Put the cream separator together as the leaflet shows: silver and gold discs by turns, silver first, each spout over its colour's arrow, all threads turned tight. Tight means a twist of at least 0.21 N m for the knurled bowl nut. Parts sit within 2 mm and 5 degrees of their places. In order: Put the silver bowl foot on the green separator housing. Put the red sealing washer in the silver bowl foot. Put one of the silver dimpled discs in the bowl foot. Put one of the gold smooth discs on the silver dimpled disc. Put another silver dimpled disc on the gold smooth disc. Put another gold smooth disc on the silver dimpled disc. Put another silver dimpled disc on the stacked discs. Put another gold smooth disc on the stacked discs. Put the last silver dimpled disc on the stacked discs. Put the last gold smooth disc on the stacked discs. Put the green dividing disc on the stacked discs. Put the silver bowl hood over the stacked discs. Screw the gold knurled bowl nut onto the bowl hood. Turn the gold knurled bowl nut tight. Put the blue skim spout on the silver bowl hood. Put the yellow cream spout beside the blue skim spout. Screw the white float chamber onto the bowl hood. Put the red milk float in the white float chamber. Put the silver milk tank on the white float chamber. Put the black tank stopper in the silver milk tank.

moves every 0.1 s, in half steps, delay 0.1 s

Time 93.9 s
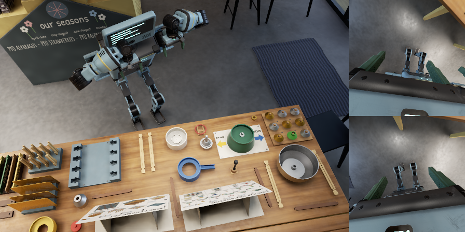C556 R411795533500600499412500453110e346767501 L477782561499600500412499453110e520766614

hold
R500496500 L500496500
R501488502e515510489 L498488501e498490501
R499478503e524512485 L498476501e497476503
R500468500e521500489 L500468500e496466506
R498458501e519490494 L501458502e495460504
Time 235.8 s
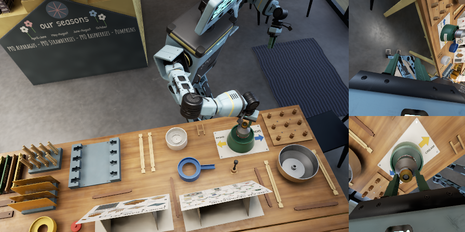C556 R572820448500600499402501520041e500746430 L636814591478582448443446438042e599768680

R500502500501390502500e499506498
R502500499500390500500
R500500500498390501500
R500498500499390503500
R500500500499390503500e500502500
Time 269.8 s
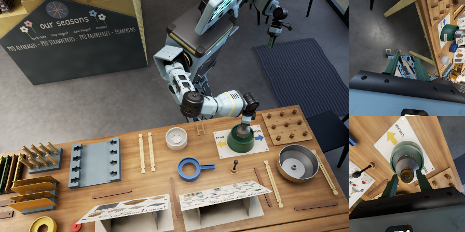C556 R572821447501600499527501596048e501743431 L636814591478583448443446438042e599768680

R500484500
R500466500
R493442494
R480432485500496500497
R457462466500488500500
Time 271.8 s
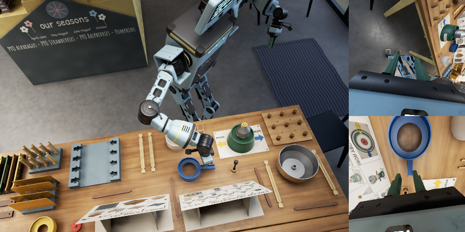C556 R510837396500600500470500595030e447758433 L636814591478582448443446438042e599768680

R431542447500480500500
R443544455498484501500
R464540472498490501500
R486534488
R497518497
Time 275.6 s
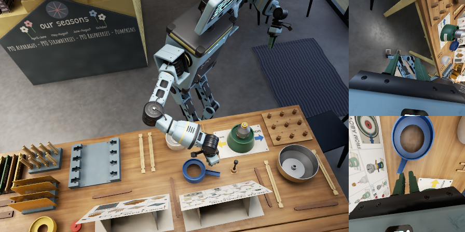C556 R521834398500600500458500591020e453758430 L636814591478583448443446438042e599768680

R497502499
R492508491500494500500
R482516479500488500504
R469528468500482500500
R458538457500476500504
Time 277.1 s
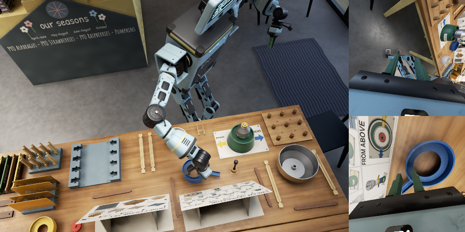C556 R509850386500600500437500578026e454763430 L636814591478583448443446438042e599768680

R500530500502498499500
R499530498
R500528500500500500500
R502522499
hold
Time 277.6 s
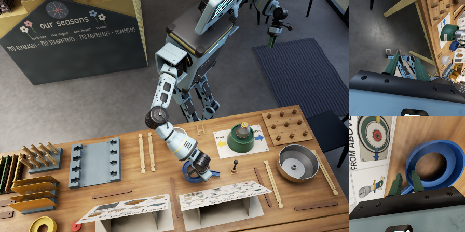C556 R510857386500600500436500577026e457766429 L636814591478583448443446438042e599768680

R500502500
R500500500
R500500500500500500474
hold
R500500500
hold
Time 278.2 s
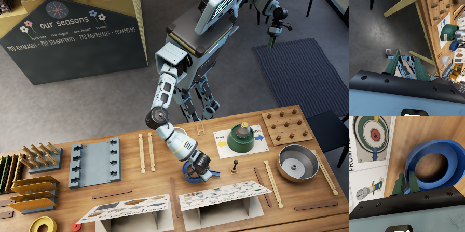C556 R510858386500600500436500577006e457766429 L636814591478583448443446438042e599768680

hold
hold
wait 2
R501484502
R505466507
R517446523500498500500e486474502
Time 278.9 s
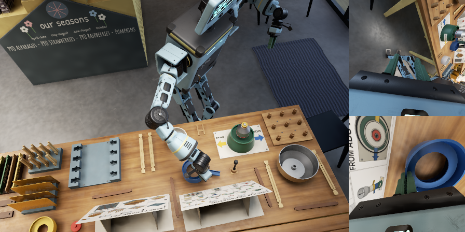C556 R510855386501600500436500577004e456765429 L636814591478583448443446438042e599768680

R529434542500496500500
R541432559500494500500
R548438571502492499500
R552444575503490501500
R555444572501490502500
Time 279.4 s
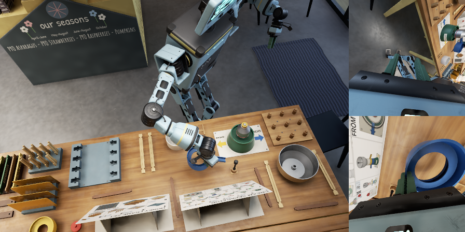C556 R519839401501600500432501573004e452760430 L636814591478583448443446438042e599768680

R562442567500492500500
R566442561502492499500e537474490
R571442554502490499500
R576442545500490500500
R581444537501492502500
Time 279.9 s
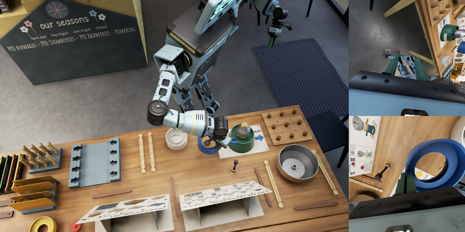C556 R538822419500600499425501567004e463753428 L636814591478583448443446438042e599768680

R584442529500492500500
R586442524500492500500
R589444520500492500500e583466501
R592448521500490500500e590466507
R591452524500490500500
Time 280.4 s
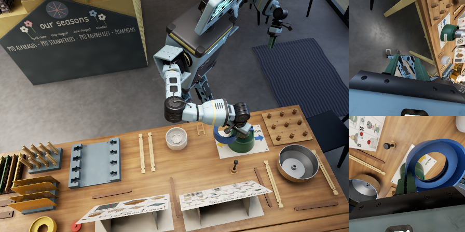C556 R560808425500600500421500561004e481747427 L636814591478583448443446438042e599768680

R591464535499492498500
R589484544500492500500
R579504547500492500500
R563524540499494498500
R537544525499496498500
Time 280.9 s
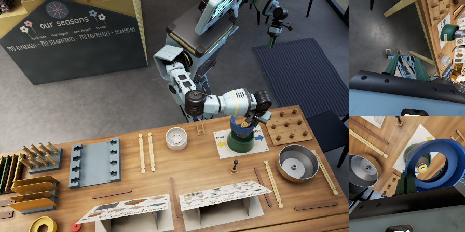C556 R583803436500600499416500555004e504743432 L636814591478583448443446438042e599768680

R516558511e521520504
R503566503
R500564500
R498554501
R498536501
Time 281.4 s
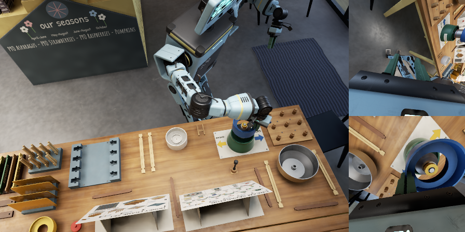C556 R586819439500600499416501554004e510749433 L636814591478583448443446438042e599768680

R498518501
hold
hold
hold
R500512500501500502500
R500526500
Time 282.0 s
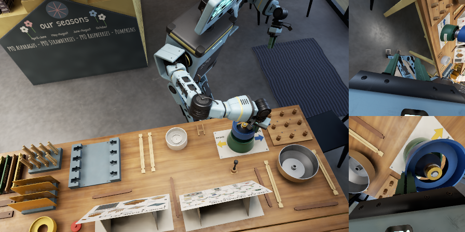C556 R586824439500600499416501554004e511752433 L636814591478583448443446438042e599768680

R501540502501502502500
R500542500
R500536500
R500522500
R499516503
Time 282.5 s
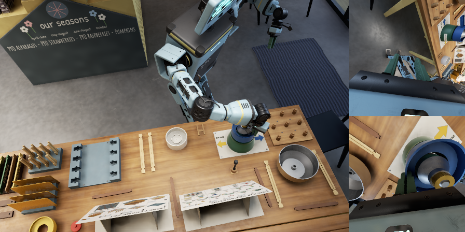C556 R586833439500600500416500555004e512757433 L636814591478583448443446438042e599768680

R500514500
R500508500
R500502500
R500502500500502500500
hold
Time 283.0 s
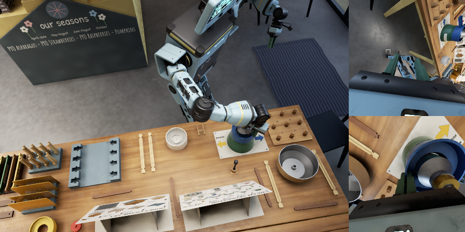C556 R586835439500600500416500555004e513758434 L636814591478583448443446438042e599768680

R500502500500500500517
hold
hold
hold
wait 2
R500484500
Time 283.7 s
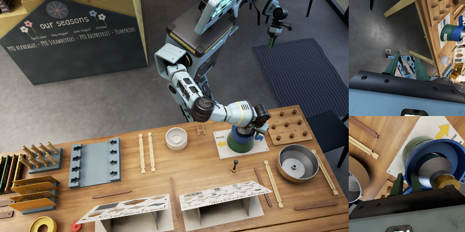C556 R586835439500600500416500555021e513759433 L636814591478583448443446438042e599768680

R500464500
R502436499
R497418497500502500500e488454498
R477416488500512500500e469448494
R452432475501526497500e441462484
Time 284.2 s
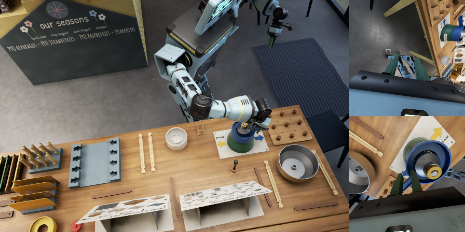C556 R584818438500600500418500558021e509749433 L636814591478582448444446438042e599768680

R428462464503538497500
R411490456503544497500
R408502453502546495500
R408504453502548495500
R408504453502548495500
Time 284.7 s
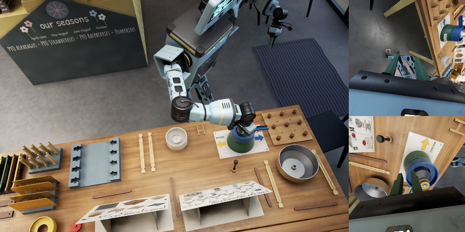C556 R564814427505600501444502583021e488748428 L636814591478582448443446438042e599768680

R408504453500548496500e401508503
R406504454500548496500e402510510
R408504453502546495503e406514514
R405506452502546495500e408520520
R407502451502548495500
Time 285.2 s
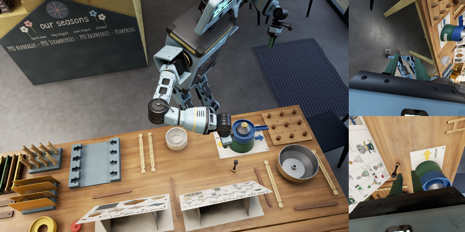C556 R539815414510599499486502599024e461751429 L636814591478583448444446438042e599768680

R407502451502548495500
R407506451503548497500
R407504451500548496500
R407504451498546496500
R407504451497546497500
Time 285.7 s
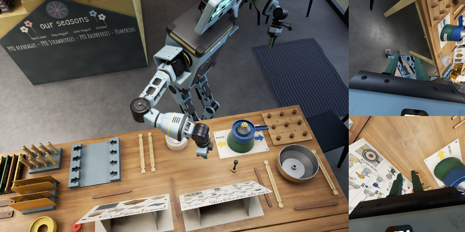C556 R514816400514599495532500595024e439757436 L636814591478582448444446438042e599768680

R406504449495548498500
R404504450495548498500
R404504450495548498500
R404504450495548498500e468520531
R404504450495548498500e473520529
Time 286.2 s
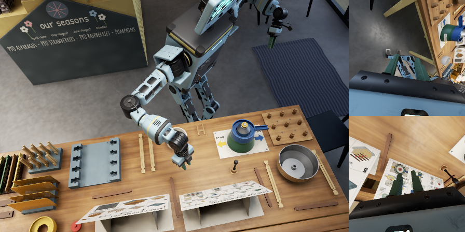C556 R485817384512598484573502568024e423764447 L636814591478583448443446438042e599768680

R404504450493546499500e477518523
R406502449493546499503
R404504450495548498500
R404502450494548496500
R402504451493548499500
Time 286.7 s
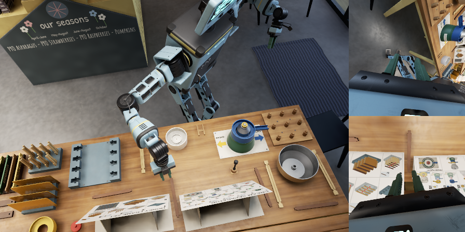C556 R459818370506597476596501529027e419766451 L636814591478582448443446438042e599768680

R403504453493548499500e503504501
R410506454493546499500e507504495
R422508460495540498500
R448518475497524499500
R477524488498510501500
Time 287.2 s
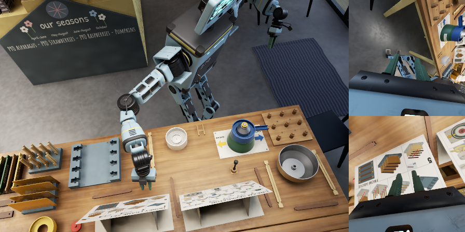C556 R438820359498596471600500493027e420766450 L636814591478583448443446438042e599768680

R494516496
hold
hold
hold
B499499500
B497496500
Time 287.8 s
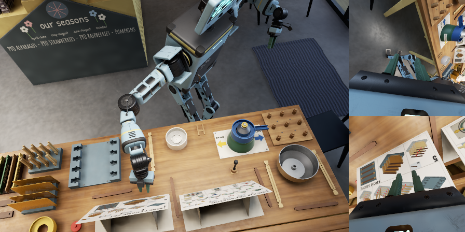C556 R437823359497596471600500491027e421766450 L636814591478583448443446438042e598768680

B495493500
R497502499 B493491500
B491488500
B489486500
B487483500
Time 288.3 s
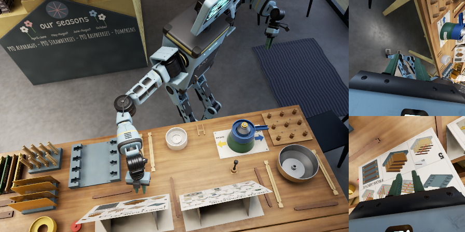C556 R431823357497596471600500491027e416766449 L630814589478582448444446438042e594768678

B485481500
B483478500
B482476500
B480474500
B479472500
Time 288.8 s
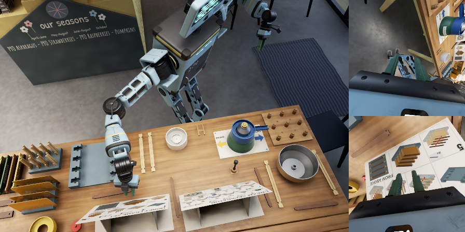C556 R417823354497596471600500491027e402766446 L616814586478582448443446438042e580768676

B477470500
B476469500
B474467500
B473465500
B473464500
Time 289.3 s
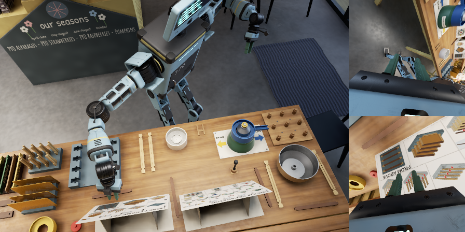C556 R396823350497596471600500491027e382766441 L595814582478582448444446438042e560768671

B472463501
B471463501
B470462500
B470461500
B470460500
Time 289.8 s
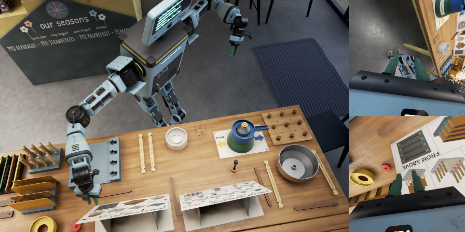C556 R368823344497596471600500491027e352766435 L566814576478582448444446438042e529768665

B469460500
B469460500
B470460500
B470461500
B470462500
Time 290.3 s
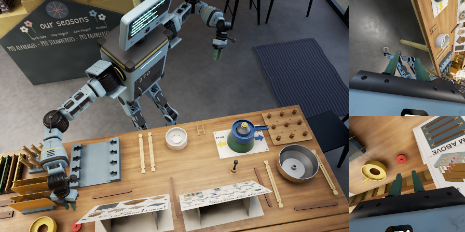C556 R344823338497596471600500491027e330766430 L542814571478582448444446438042e508768660

B471462500
B471462500
B472464500
B473465500
B474466500
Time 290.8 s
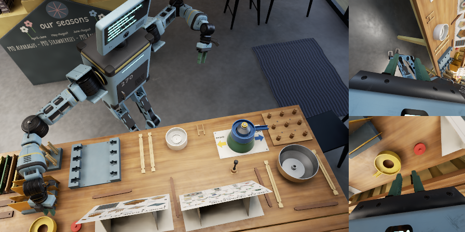C556 R316823332497596471600500491027e300766423 L514814565478583448444446438042e478768653

B475468500
B477470500
B478471500
B479473501
B481475501
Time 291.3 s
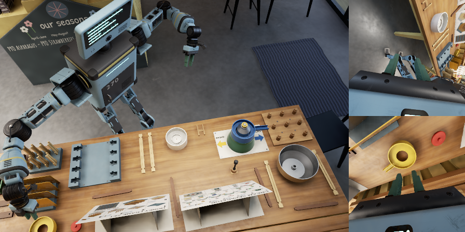C556 R298823328497596471600500491027e283766420 L496814561478583448444446438042e461768650

B483477500
B484480500
B486482500
B488485500
B490487500
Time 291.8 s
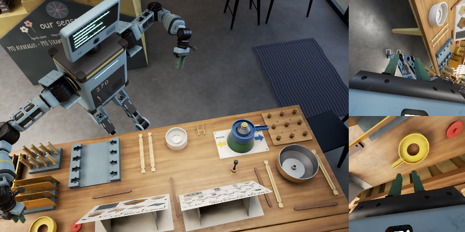C556 R284823325497596471600500491027e269766416 L482814558478583448444446438042e446768647

B492489500
B494492500
B496495500
hold
hold
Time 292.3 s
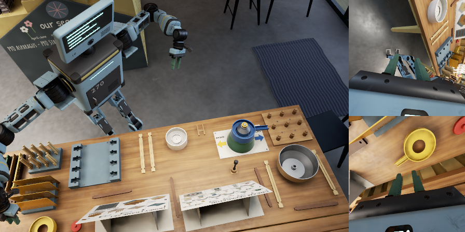C556 R278823324497596471600500491027e262766415 L476814557478583448444446438042e439768645

hold
hold
hold
R498512501
R500526500
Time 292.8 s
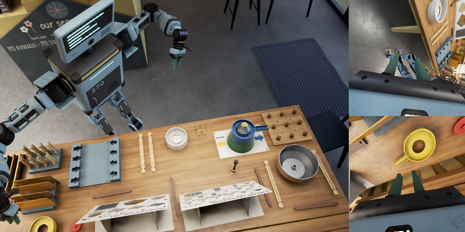C556 R278823324497596471600500491027e262766415 L476814557478583448444446438042e439768645

R499546498
R497564499
R496578500
R496582500
R497576499
